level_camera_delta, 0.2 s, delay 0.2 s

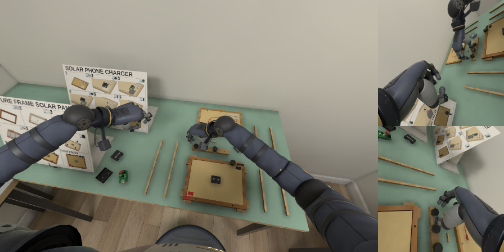R 34 626 393, 0 100 0, -78 0 63, 34, tips 15 23 124, 24 71 125, 7 71 125, -10 40 66, -22 39 60. L -184 488 390, 12 94 32, -83 27 -49, 10, tips 18 -29 106, 18 -65 107, 7 -43 74, -10 -40 66, -21 -39 59. Base. Camera 678, 0 79 62, 100 0 0

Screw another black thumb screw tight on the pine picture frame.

R501520499499501500500t500501500i500499500m500500500r500501499l501500499 L500500500500500500499t500501500i500500500m500499499r500499499l500500500 B500500500
